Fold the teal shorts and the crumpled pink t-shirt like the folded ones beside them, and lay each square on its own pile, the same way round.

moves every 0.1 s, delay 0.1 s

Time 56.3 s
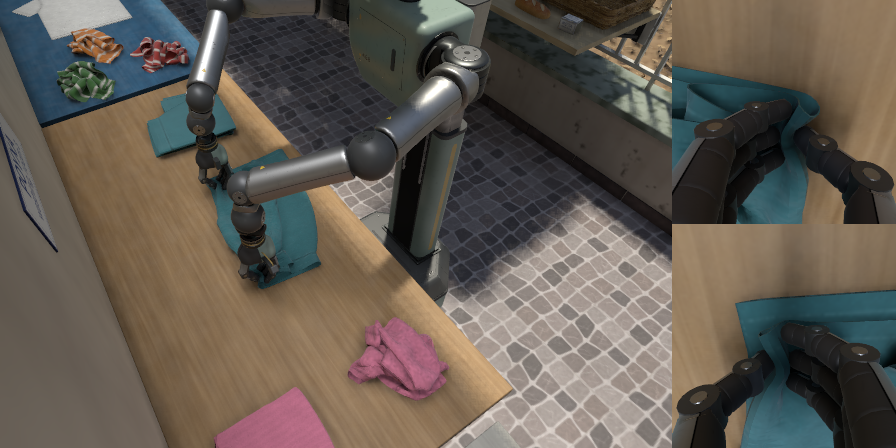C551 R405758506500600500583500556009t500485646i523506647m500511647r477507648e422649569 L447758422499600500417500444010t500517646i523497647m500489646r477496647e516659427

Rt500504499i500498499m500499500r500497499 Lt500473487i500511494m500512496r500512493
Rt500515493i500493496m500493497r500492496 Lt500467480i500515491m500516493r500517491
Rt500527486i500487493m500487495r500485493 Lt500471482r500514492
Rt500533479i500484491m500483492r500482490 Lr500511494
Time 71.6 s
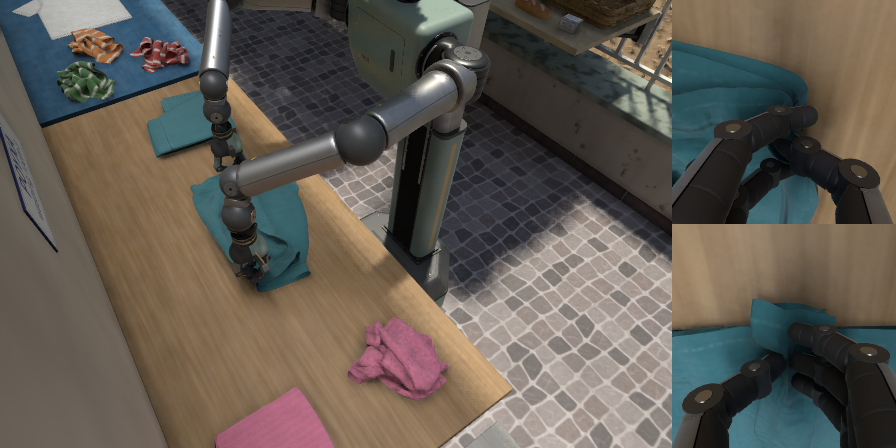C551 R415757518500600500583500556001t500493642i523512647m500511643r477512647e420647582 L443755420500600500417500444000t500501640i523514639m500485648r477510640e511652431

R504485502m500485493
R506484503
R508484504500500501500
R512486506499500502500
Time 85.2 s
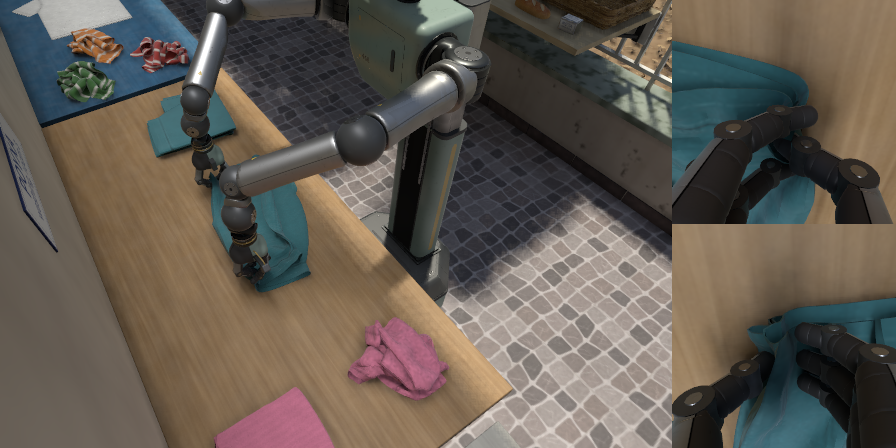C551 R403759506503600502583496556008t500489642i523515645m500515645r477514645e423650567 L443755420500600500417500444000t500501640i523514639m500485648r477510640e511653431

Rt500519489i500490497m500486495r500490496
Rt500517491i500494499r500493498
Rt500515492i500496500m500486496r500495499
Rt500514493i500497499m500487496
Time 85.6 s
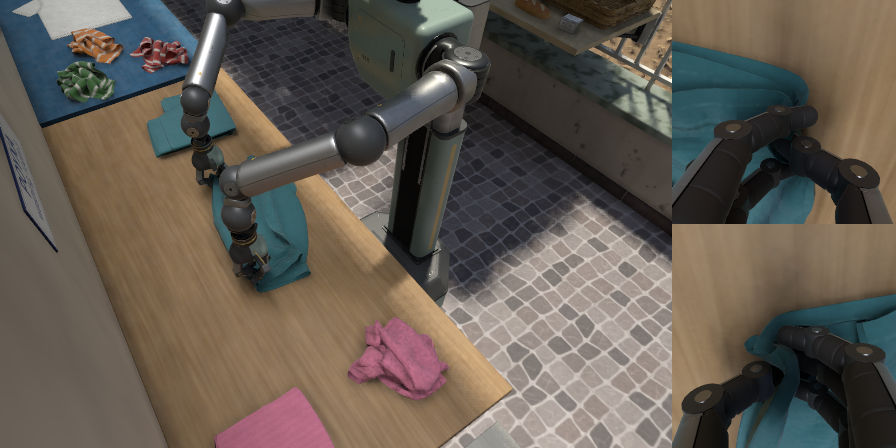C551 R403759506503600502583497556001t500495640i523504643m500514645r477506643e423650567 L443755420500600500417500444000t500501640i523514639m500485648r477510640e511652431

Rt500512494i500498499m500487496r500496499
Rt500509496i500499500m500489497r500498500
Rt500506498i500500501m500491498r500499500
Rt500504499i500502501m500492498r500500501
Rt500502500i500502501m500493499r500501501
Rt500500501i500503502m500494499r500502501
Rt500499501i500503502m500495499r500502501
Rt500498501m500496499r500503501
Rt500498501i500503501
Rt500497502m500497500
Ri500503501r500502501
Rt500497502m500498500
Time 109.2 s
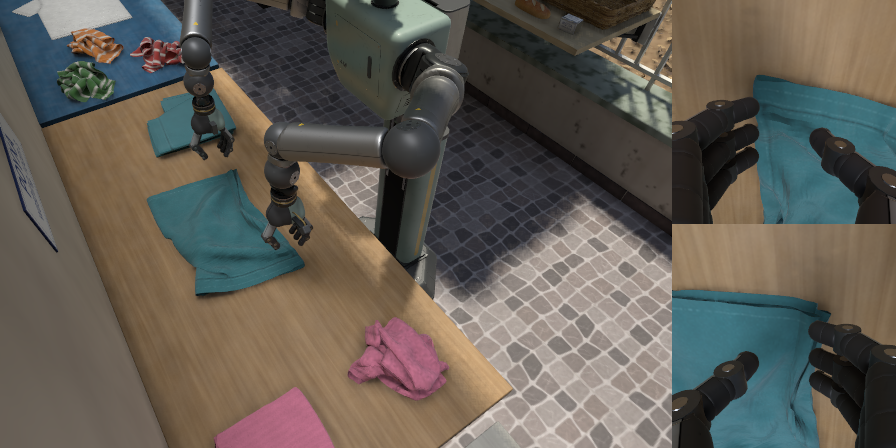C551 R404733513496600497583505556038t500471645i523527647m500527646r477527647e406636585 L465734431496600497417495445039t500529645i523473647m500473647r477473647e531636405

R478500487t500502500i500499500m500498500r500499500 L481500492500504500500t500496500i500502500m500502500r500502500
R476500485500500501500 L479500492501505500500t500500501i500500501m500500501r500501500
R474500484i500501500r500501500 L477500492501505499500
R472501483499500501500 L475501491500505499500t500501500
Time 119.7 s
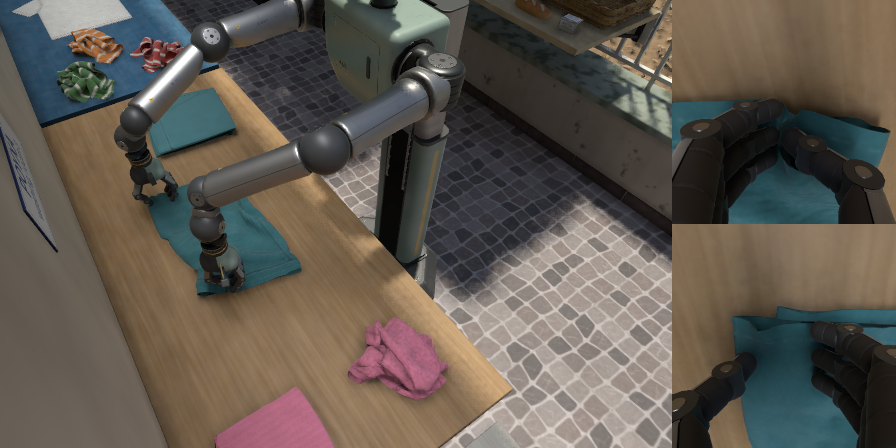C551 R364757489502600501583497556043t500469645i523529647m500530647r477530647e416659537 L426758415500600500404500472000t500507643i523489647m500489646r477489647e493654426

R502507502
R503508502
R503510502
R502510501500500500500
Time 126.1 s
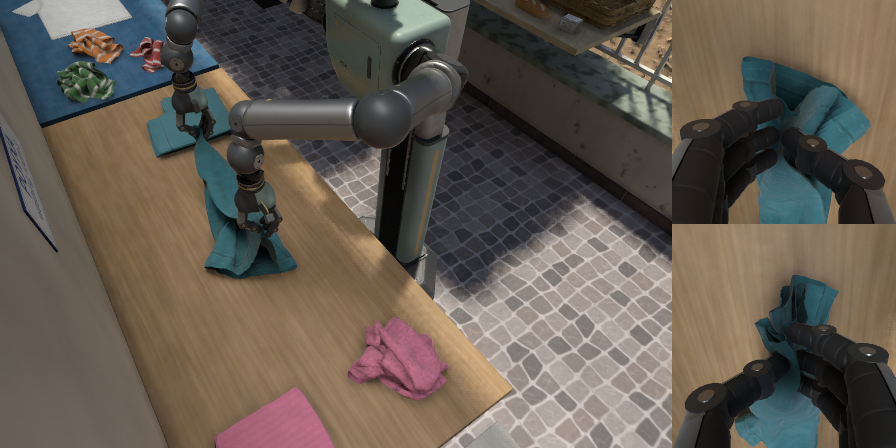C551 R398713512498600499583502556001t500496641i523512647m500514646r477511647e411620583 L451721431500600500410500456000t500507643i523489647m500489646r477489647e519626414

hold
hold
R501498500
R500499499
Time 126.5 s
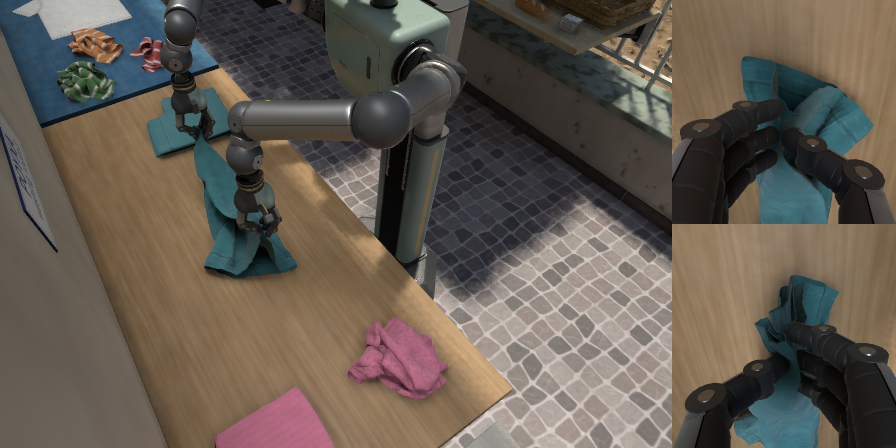C551 R398713512498600499583502556001t500496641i523512647m500514646r477511647e411620583 L451721431500600500410500456000t500507643i523489647m500489646r477489647e519626414

R500499499
hold
hold
hold
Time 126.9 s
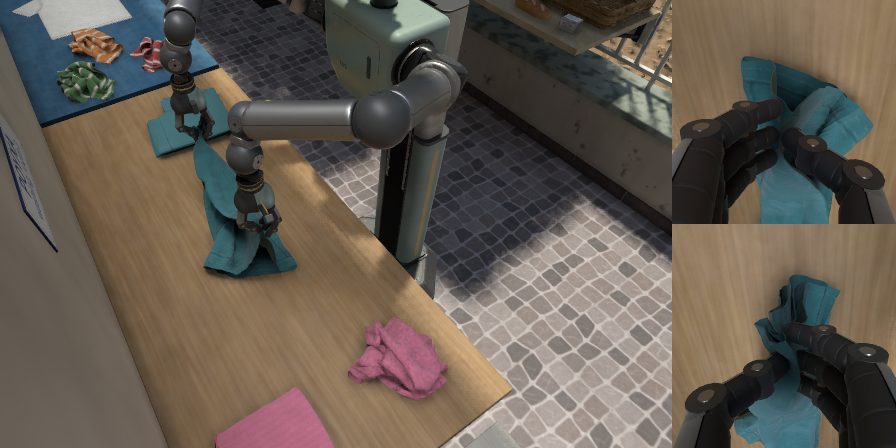C551 R398713511498600499583502556001t500496641i523512647m500514646r477511647e411620582 L451721431500600500410500456000t500507643i523489647m500489646r477489647e518626414

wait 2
R499499499 L500492500500500501500
R496499496 L498484499499499502500
R495499494499500500500 L497478498e501484507
R494498494499500501500 L497476498499499501500e500479510
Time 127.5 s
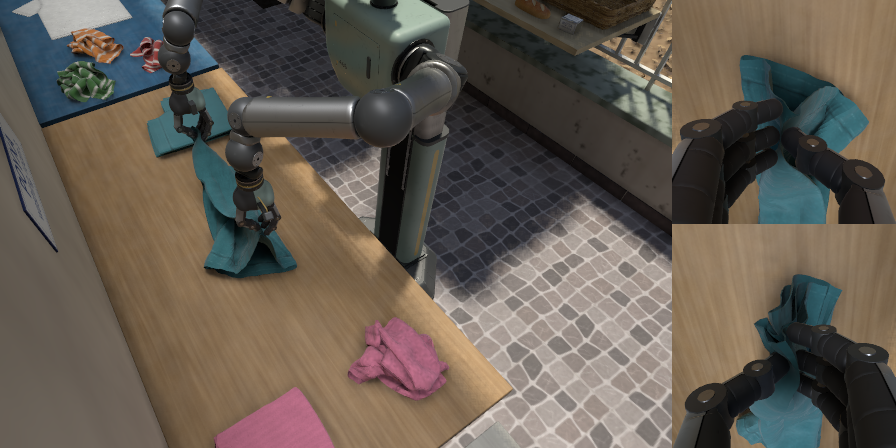C551 R397713510498600499583502556001t500496641i523512647m500514646r477511647e411620581 L450718431499600500411499455000t500507643i523489647m500489646r477489647e519624414

R493498493 L495472498499498502500e500481510
R492499492 L493470497499498502500
R491499491499500501500 L492469496498498502500
R490498490 L490467495498498502500e498481513
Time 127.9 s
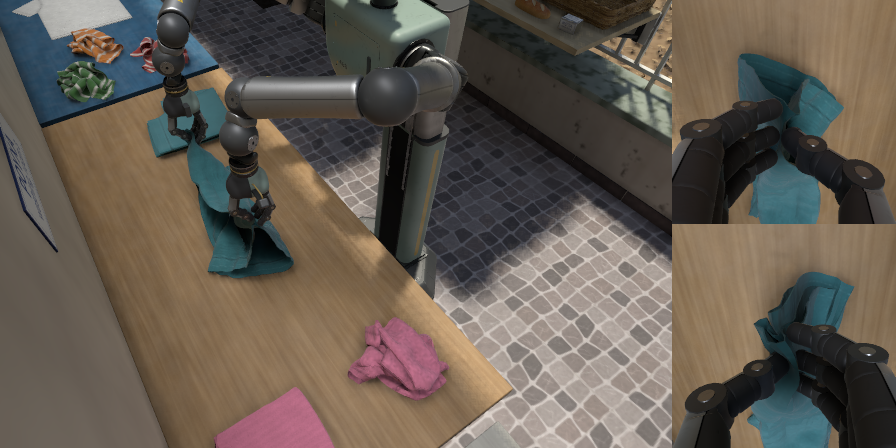C551 R393713507498600498583503556001t500496641i523512647m500514646r477511647e411620578 L447706429497600498412496453000t500507643i523489647m500489646r477489647e521616417

R489498490499500501500 L489466495498497503500e498476517
R489498490499500502500 L488464494498497503500
R490498490 L487465494498498504500
R489498490499500501500 L486467493497498505500
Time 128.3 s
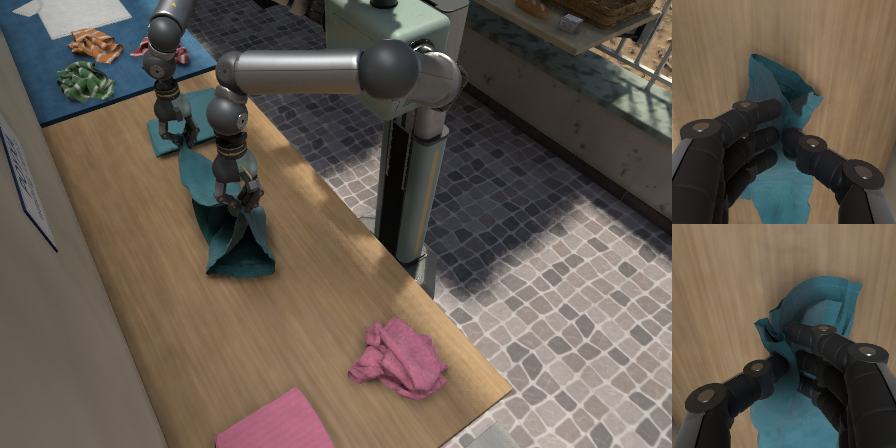C551 R388713501496600497583505556001t500496641i523512647m500514646r477511647e411621572 L441690426492600495414491450000t500507643i523489647m500489646r477489647e521606424

R489499489499500501500 L485469492497498505500
R490499490 L484469492497498505500
R491498491499500502500 L484471493497498505500
R491498492 L485474493497498504500
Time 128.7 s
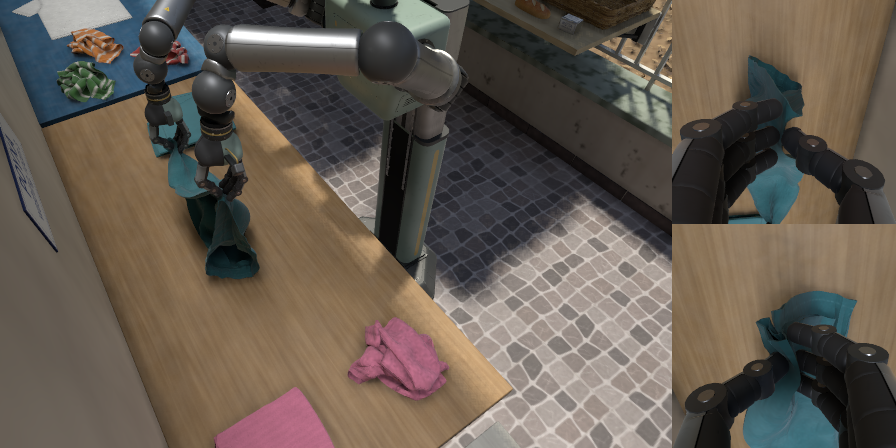C551 R383713496495600496583507556001t500496641i523512647m500514646r477511647e412622568 L434677423485598490417482448000t500507643i523489647m500489646r477489647e519602429

R492498493 L486477493498498504500
R493498493 L486479493498498504500
R495499494500500501500 L488483494498499503500
R496499496 L491486496498499503500
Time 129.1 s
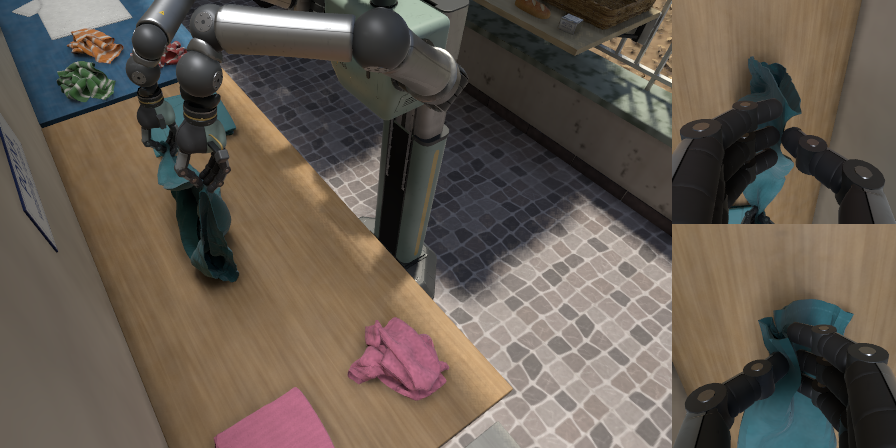C551 R379712493494600495582508556001t500496641i523512647m500514646r477511647e412622564 L428668420481597487419477446001t500507643i523489647m500489646r477489647e517600432

L496491498
R501498500
hold
hold
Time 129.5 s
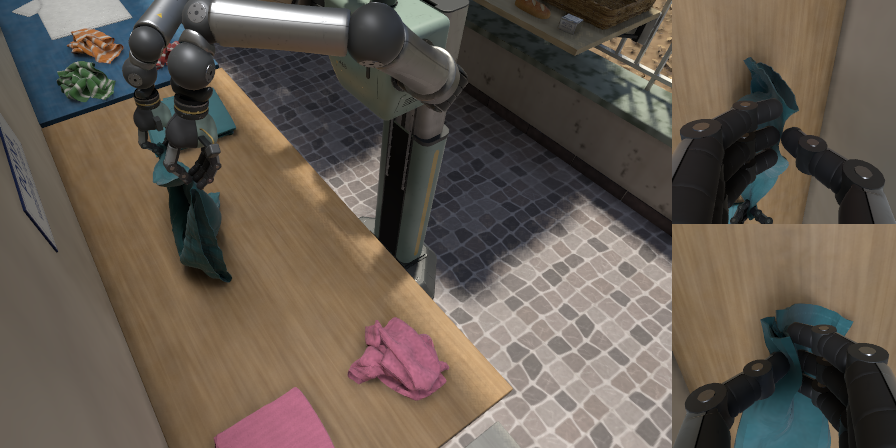C551 R378712492493600495582508556001t500496641i523512647m500514646r477511647e413622562 L425665418478597485420474446001t500507643i523489647m500489646r477489647e515599434

hold
R501499501
R500499501
hold
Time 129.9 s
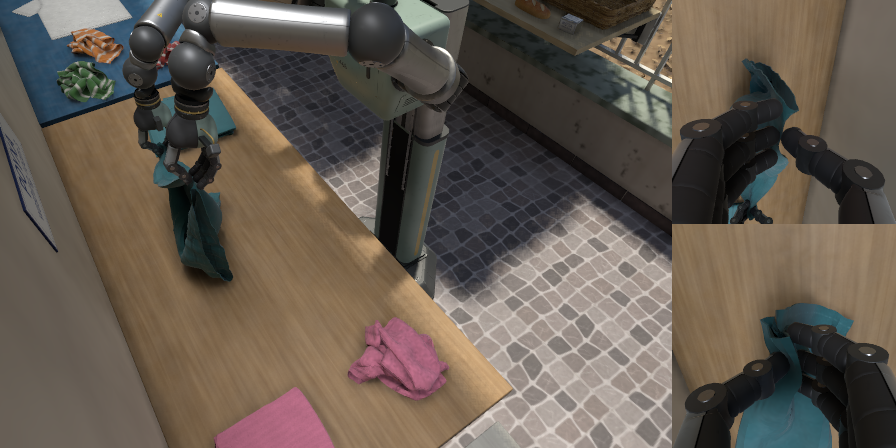C551 R378712492493600495582508556001t500496641i523512647m500514646r477511647e413622562 L425665418478597485420474446001t500507643i523489647m500489646r477489647e515599434

R501500501
hold
hold
hold
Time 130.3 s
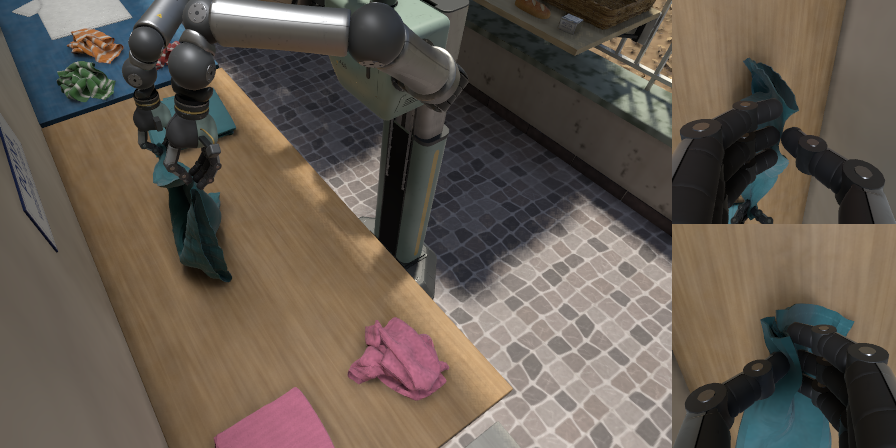C551 R378712492493600495582508556001t500496641i523512647m500514646r477511647e413623562 L425665418478597485420474446001t500507643i523489647m500489646r477489647e515599434

hold
hold
hold
hold
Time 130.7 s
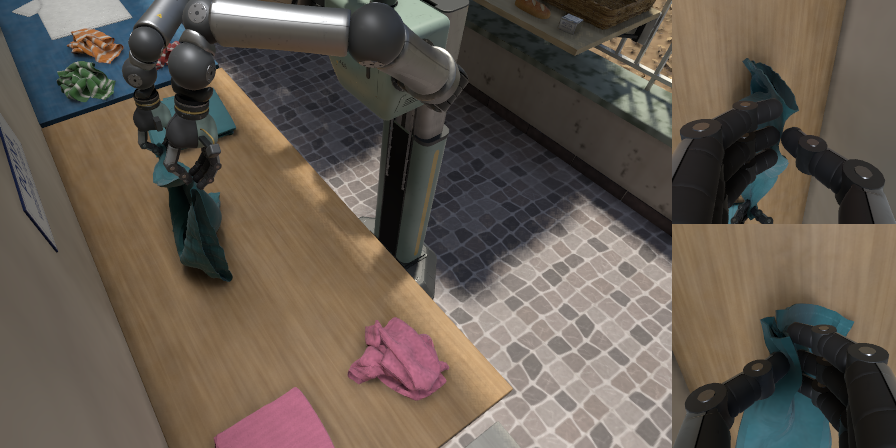C551 R378712492493600495582508556001t500496641i523512647m500514646r477511647e413623562 L425665418478597485420474446001t500507643i523489647m500489646r477489647e515599434

hold
hold
hold
hold
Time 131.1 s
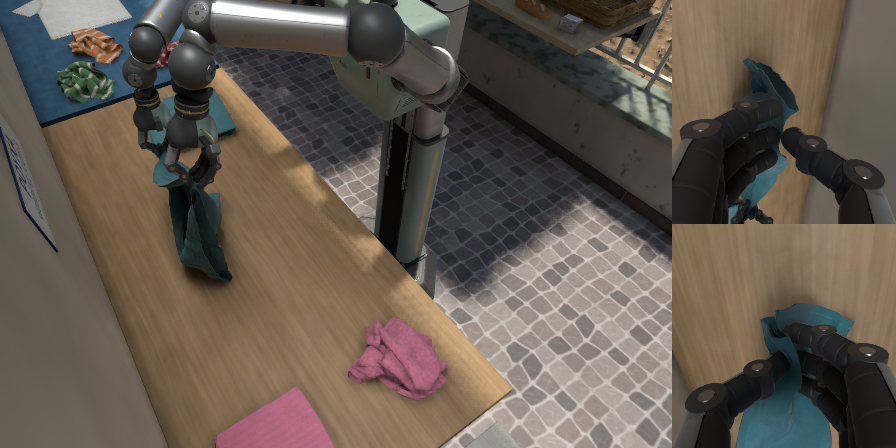C551 R378712492493600495582508556001t500496641i523512647m500514646r477511647e413623562 L425665418478597485420474446001t500507643i523489647m500489646r477489647e515599434

hold
R503499502 L506503503
R504500504 L512508506
R505501504 L516510508
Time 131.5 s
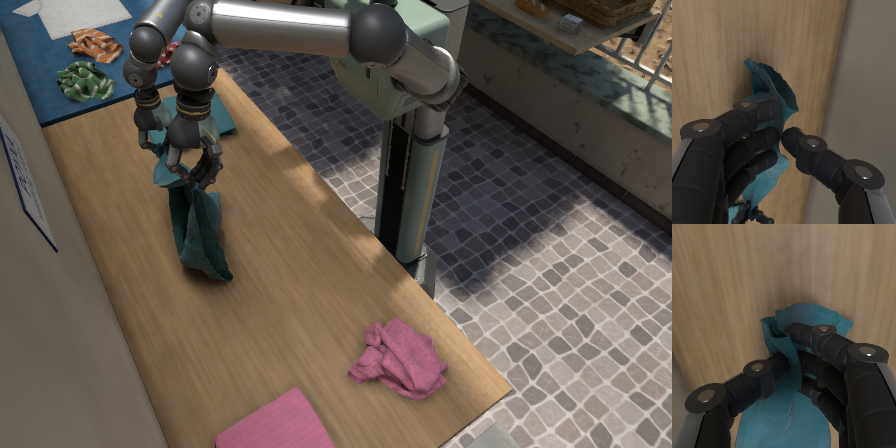C551 R378713492493600495582508556001t500496641i523512647m500514646r477511647e413623563 L426666419478597485420474446001t500507643i523489647m500489646r477489647e516599434

R505502504 L517511509e511501491
R506503505 L519515510
R506504505 L520517510
R506504505 L521519511
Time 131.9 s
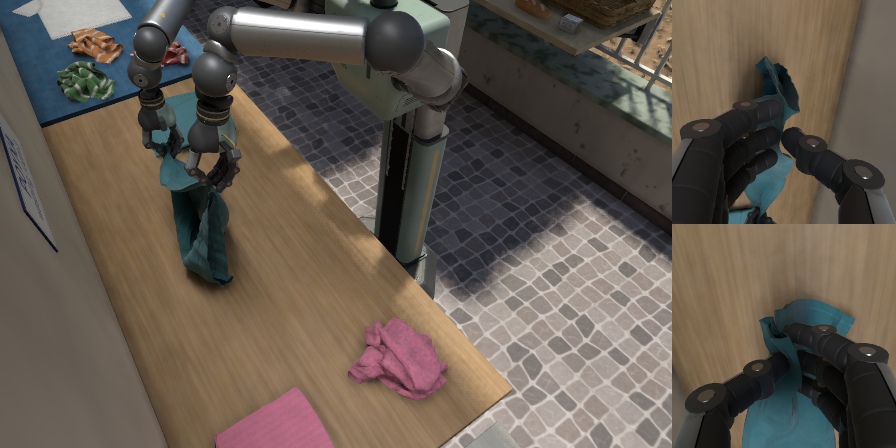C551 R380714494493600495582509556001t500496641i523512647m500514646r477511647e412623565 L433672423478596485420474446001t500507643i523489647m500489646r477489647e523600429

R506504505 L522520512
R506505506 L523523512501500499500
R507506506 L523523512
R506506505 L523524513501500498500
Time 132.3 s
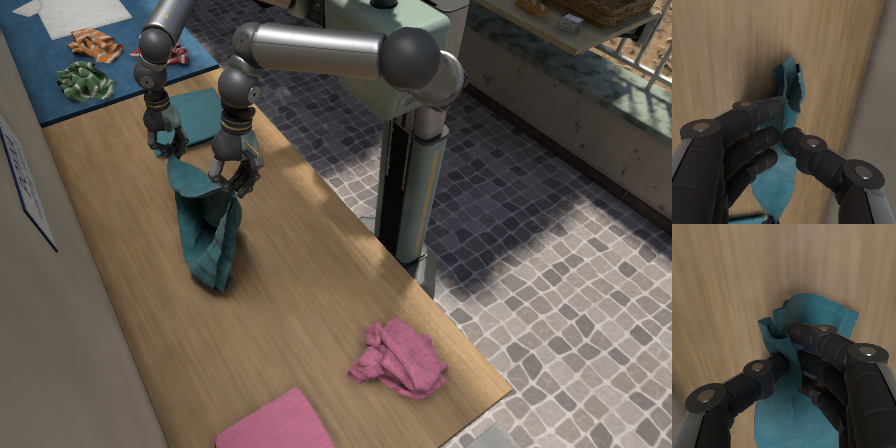C551 R382717496493600495582509556001t500496641i523512647m500514646r477511647e411624567 L442682427479597485420474446000t500507643i523489647m500489646r477489647e529603423

R505506505 L522525513502500498500
R505506505 L522526512502500498500e505509492
R505507504 L521525512501500498500
R505507504 L520524511501500498500
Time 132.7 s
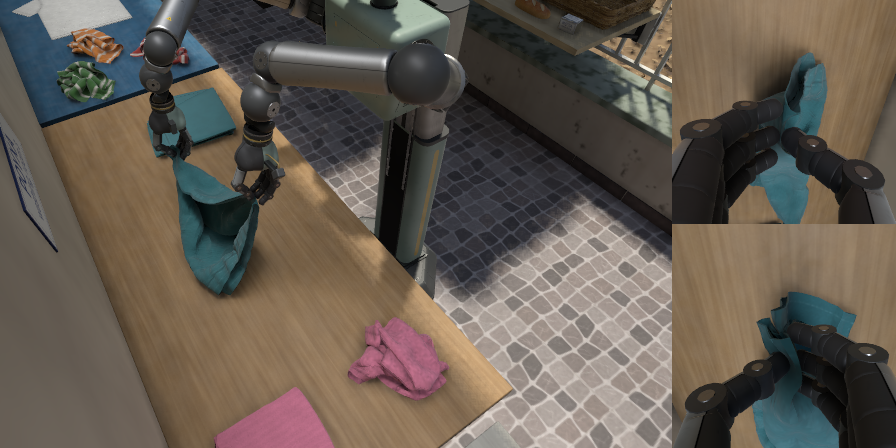C551 R384720498493600495582509556001t500496641i523512647m500514646r477511647e410625570 L451694432481597487419477445000t500507643i523489647m500489646r477489647e533607418

R504507505e499502501 L519525511
R503506504e499502500 L518524510501500499500
R503505503e499503500 L517521509501500498500
R504506502e499504499 L515520508
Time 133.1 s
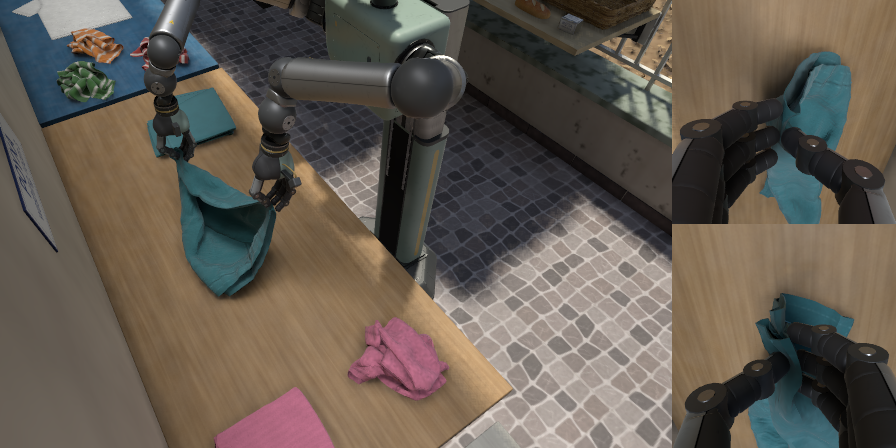C551 R385723499493600495582509556001t500496641i523512647m500514646r477511647e410626571 L459704437483598488419480445000t500507643i523489647m500489646r477489647e534611415

R503505502e499503499 L512518508501500499500
R502504502 L510515506501500499500
R501503502 L508513504501500499500
R498503500 L500509500501500499500
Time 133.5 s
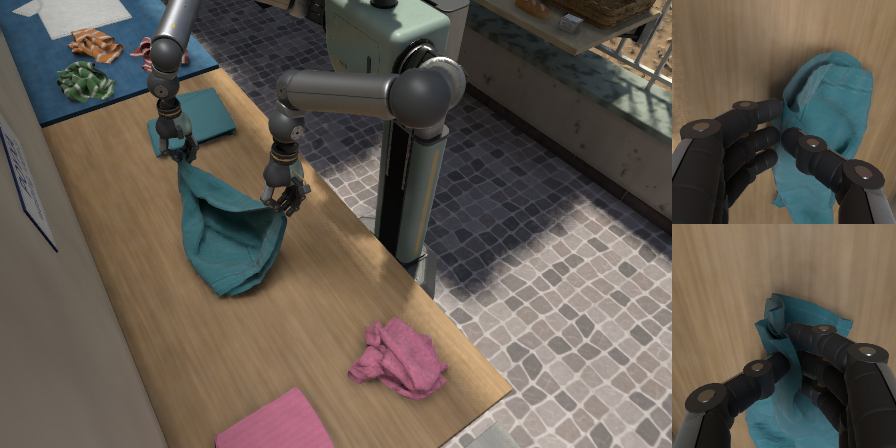C551 R386726500493600495582509556001t500496641i523512647m500514646r477511647e409627571 L464712440485598490419482445000t500507643i523489647m500489646r477489647e533614413

R494502497 L492506495501500498500
R491502495 L487506492502500497500
R489503494 L484508490502500497500
R488505494 L482510488502500497500
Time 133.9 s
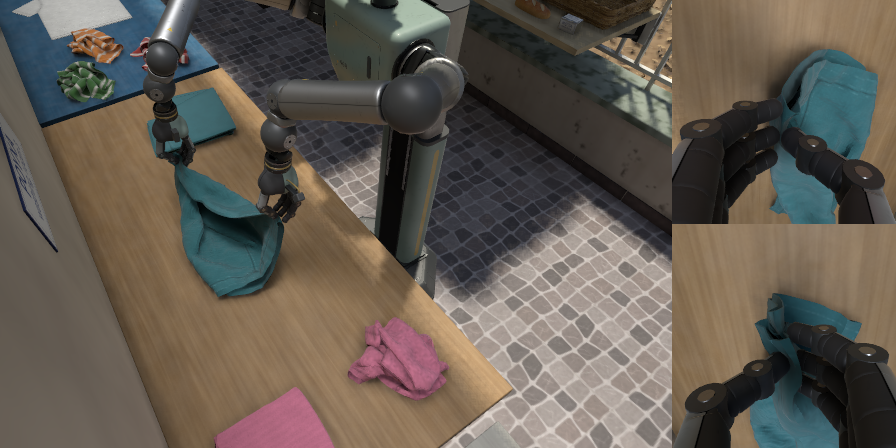C551 R382727497493600495582508556001t500496641i523512647m500514646r477511647e409629568 L459717436489599493418487444000t500507643i523489647m500489646r477489647e528618413

R487505494 L481511487502500497500
R486506493 L480513487503500497500e477508507
R485507492 L480515487503500496500
R485508492 L480517487502501496500
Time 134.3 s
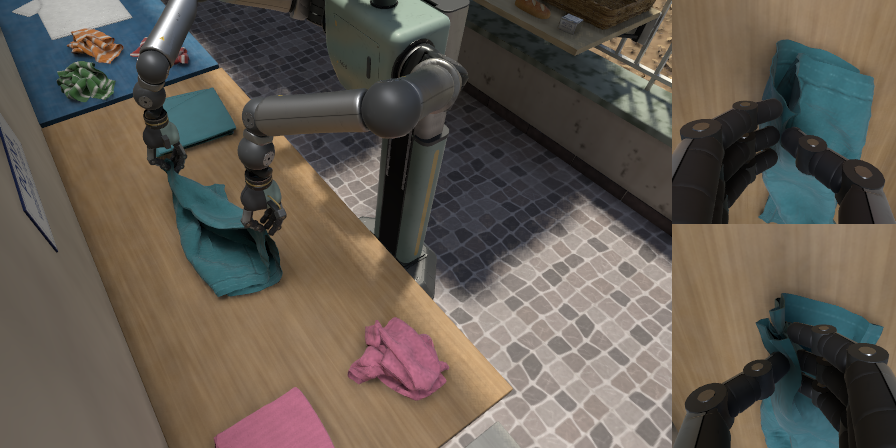C551 R376730494493600495582508556001t500496641i523512647m500514646r477511647e409631564 L451722431494600496418493444000t500507643i523489647m500489646r477489647e522620414

R486509493 L480519487502501497500
R486510493499500501500 L480519488502501498500
R488510493e500519485 L482519489502501497500
R489510495 L483519491501501497500e474523510
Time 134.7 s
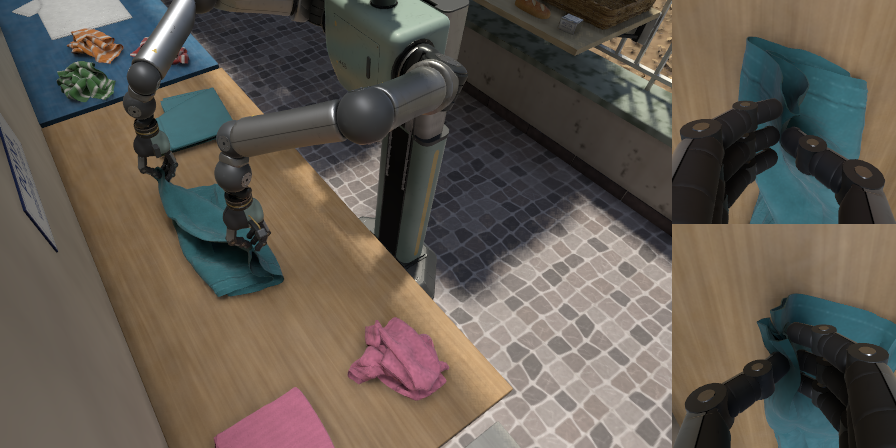C551 R370735491493600495582509556001t500496641i523512647m500514646r477512647e410636557 L442730425500600500417500445000t500507643i523489647m500489646r477489647e512626417

R489511495 L484519492501501498500e477525509
R490511495 L487519493502501498500e478523510
R492509496 L489517493502501498500
R494508497 L491515495
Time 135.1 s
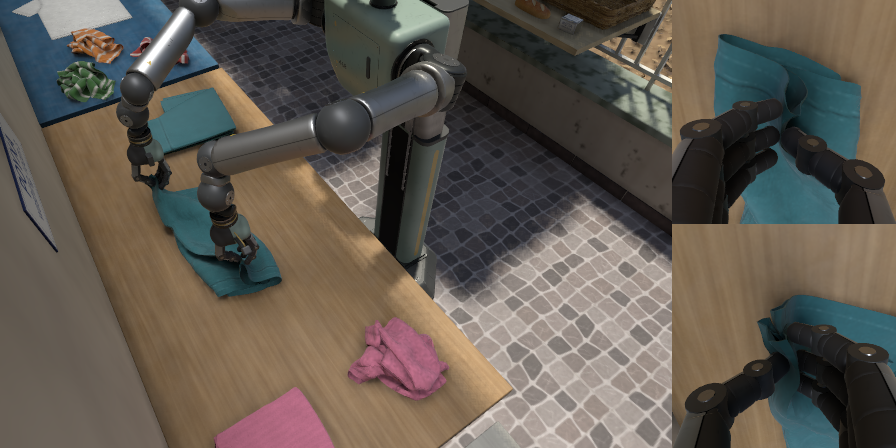C551 R365740488493600495582509556001t500496641i523512647m500514646r477512647e410642552 L435739421504600503416505446000t500507643i523489647m500489646r477489647e502635421

R496506498 L493512497500501499500
R499503499 L497506498
L500501500
hold
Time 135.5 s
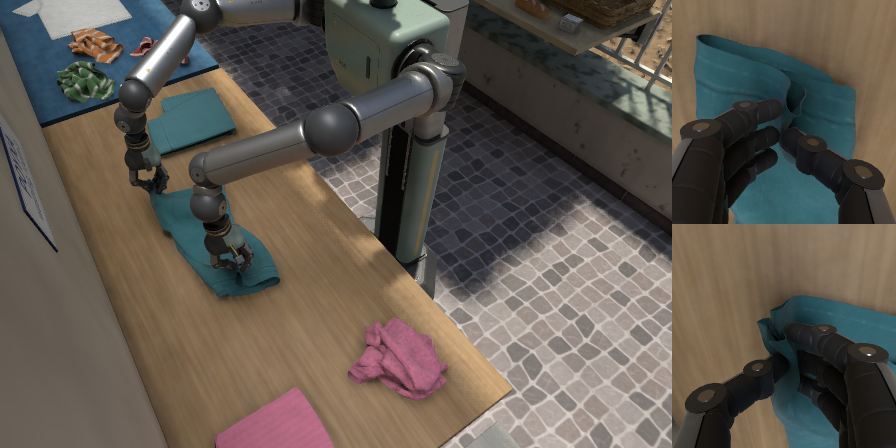C551 R363742487493600495582509556001t500496641i523512647m500514646r477512647e411645549 L432744420506600504415507447000t500507643i523489647m500489646r477489647e497640424

hold
hold
hold
R497499500499500501500 L497499498
R494500499499500502500 L492500495500500501500e492510506
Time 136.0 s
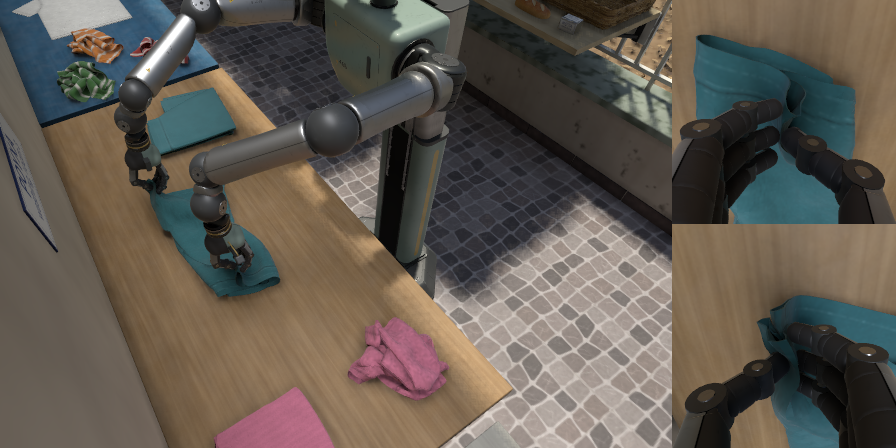C551 R363742487493600495582509556001t500496641i523512647m500514646r477512647e411645549 L432744420506600504415507447000t500507643i523489647m500489646r477489647e497640424

R492501498498500503500 L489502492499501502500e490515507
R491502496497500504500 L488504490498501502500
R491503497497501505500 L486504489498501502500
R492505498497501505500 L485505489499501502500
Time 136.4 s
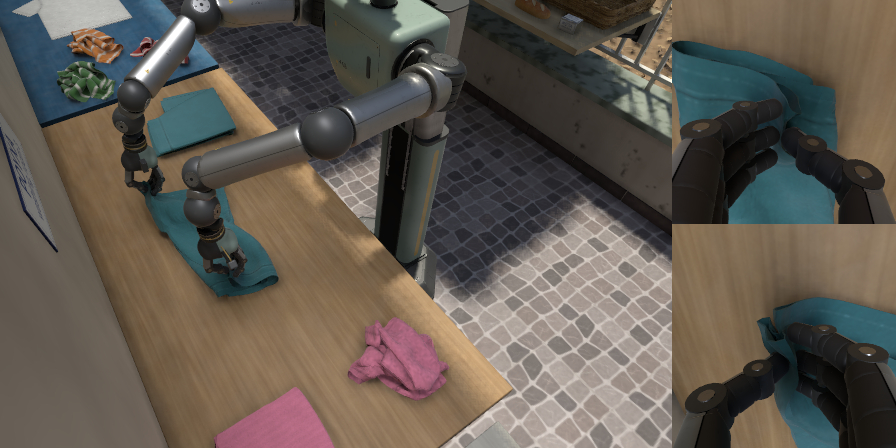C551 R358743485488599491582515556001t500496641i523512647m500514646r477512647e411646549 L427745415503600502415504448000t500507643i523489647m500489646r477489647e493645428

R493507499497500504500 L484507489498502503500e485522517
R495508499498500503500 L484508489498502503500
R496511499499500503500 L486510489498501503500
R497513499499500502500 L487510489497500504500
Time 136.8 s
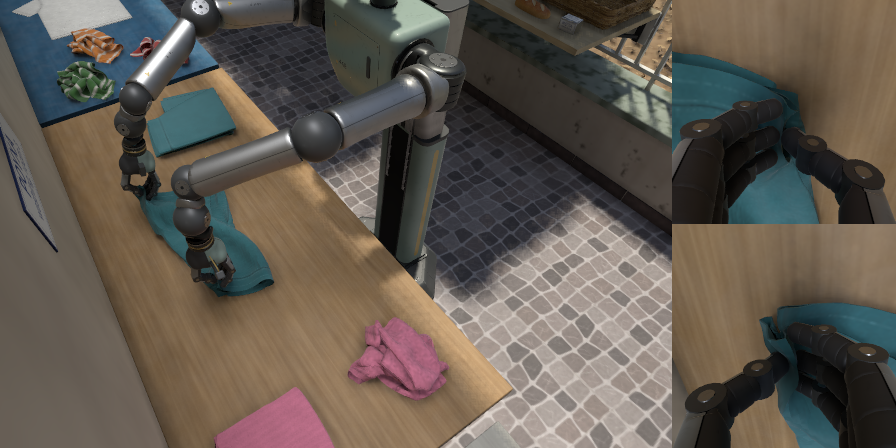C551 R355746484483598488581521554001t500496641i523512647m500514646r477512647e410648550 L420748411501600500414501450000t500507643i523489647m500489646r477489647e488651432

R498514500499500501500 L490511491497500504500
R499513500499500501500 L491510493497500504500
R500513501499500501500 L493510495498500504500
R501510502 L495507496498500503500
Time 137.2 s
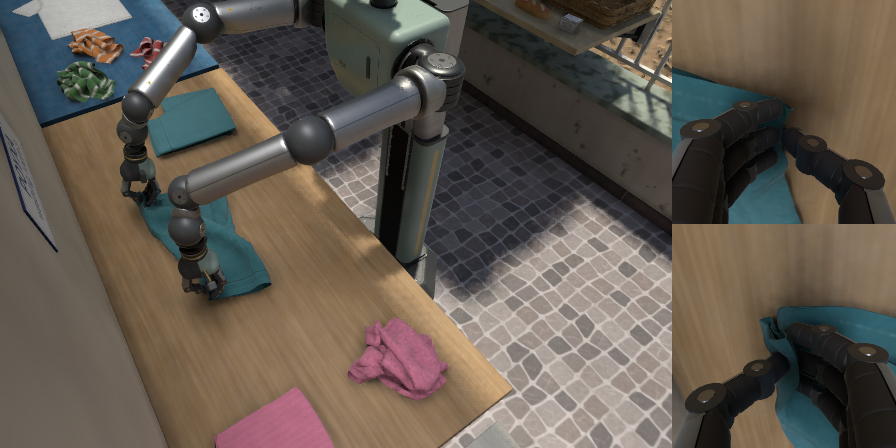C551 R353753483481597487581523554001t500496641i523512647m500514646r477511647e410654549 L414754406495600496414494450000t500507643i523489647m500489646r477489647e485658437

R501504502500500501500 L499504498499500502500
R502501501
hold
hold
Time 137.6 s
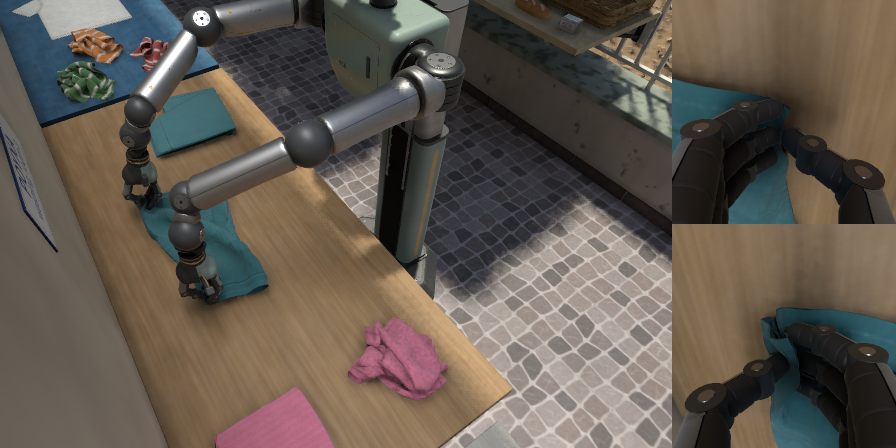C551 R353755483480597486581524554001t500496641i523512647m500514646r477511647e410655549 L412756405493600495414491450000t500507643i523489647m500489646r477489647e485659437

hold
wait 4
Rt500486504i500503499m500501501r500504500 Lt500511502i500496500m500496501r500497500
Rt500480504i500508499m500505501r500509499 Lt500516503i500493500m500492502r500493500
Rt500474504i500511500m500510502r500514500 Lt500522502i500490500m500486501r500490500
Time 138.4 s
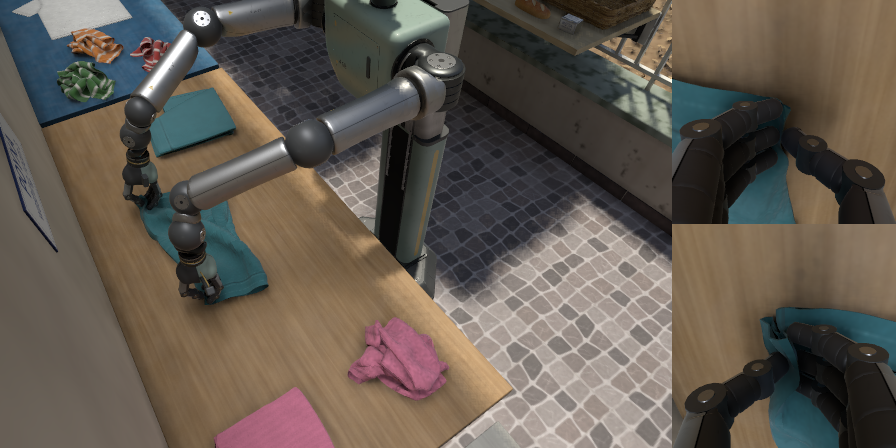C551 R353755483480597486581524554002t500494642i523512647m500513646r477511647e410655549 L412755405493600495414491450001t500508643i523489647m500489646r477488647e485659437

Rt500482501i500511500m500512501r500517499 Lt500516501i500489500m500487501r500489500
Rt500492500i500508500r500516500 Lt500512500i500488500m500489500r500488500
Rr500512500 Lt500509500i500488500m500490500r500488500
Ri500502500 Lt500507500i500490500m500492500r500490500
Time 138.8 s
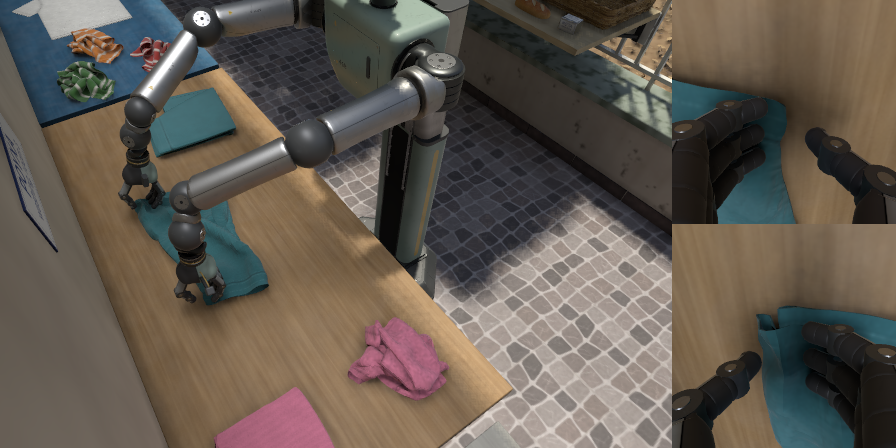C551 R353755483480597486581524554035t500472645i523524646m500525647r477528646e410655549 L412755404493600495414491450037t500529645i523475647m500474647r477475647e485659437

Rt500501500 Lr500494500
Rr500502501
Rr500500501
Rr500498501
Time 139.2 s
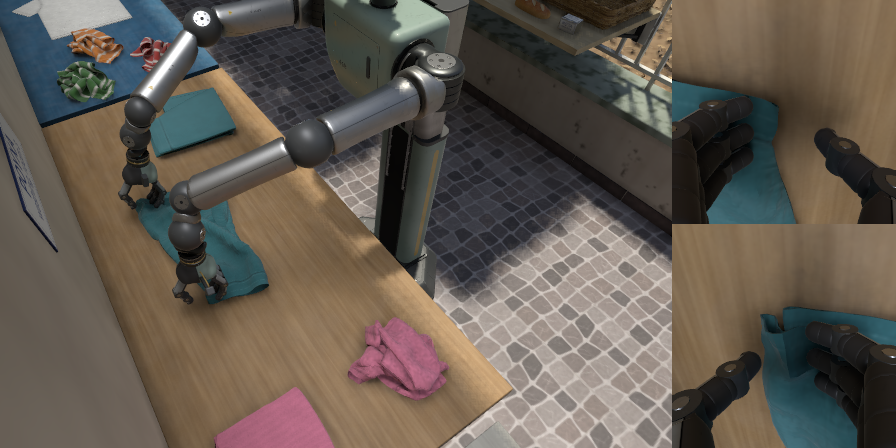C551 R353755483480597486581524554036t500473645i523525646m500526647r477532646e410655549 L412755404493600495414491450048t500534645i523467647m500468647r477468647e485659437

Rr500497501
Rr500497501
Rr500497501
R501496501r500497500 L501497500
R501491502 L497494497499500502500
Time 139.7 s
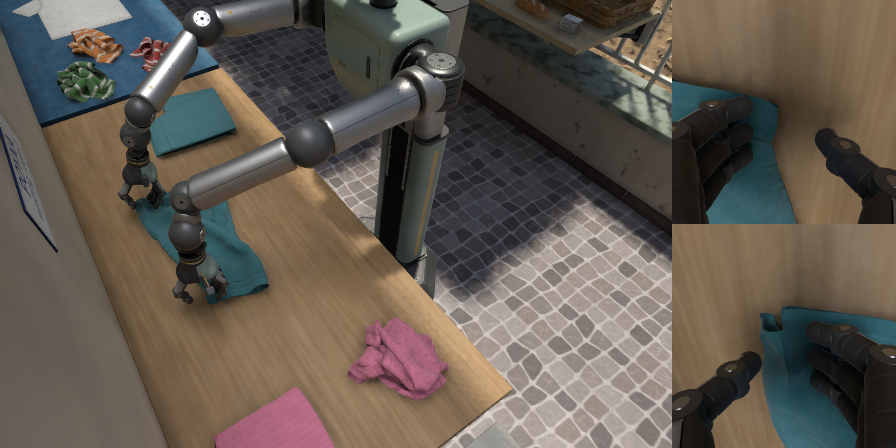C551 R353755483480597486581524554035t500473645i523525646m500526647r477528647e410655549 L412755404493600495414491450049t500534645i523467647m500468647r477468647e485659437

R500486502r500498500 L496491496498500503500
R500482502r500499500 L498488496498500503500
R501480501 L502484498
R502480502500500499500 L506481498500499500500
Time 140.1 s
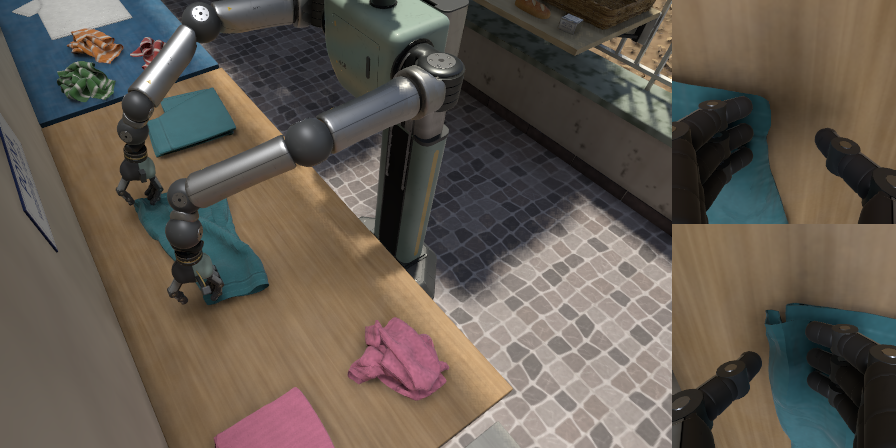C551 R353750484480597486580524554035t500473645i523525646m500526647r477526647e410651550 L410752403489599493414487451049t500534645i523467647m500468647r477467647e485657436

R504479503501500498500 L510478498
R507477504502500497500 L513475500501499499500
R512476505502500497500 L517474499501499498500
R518476507503500496500 L520473499501499498500
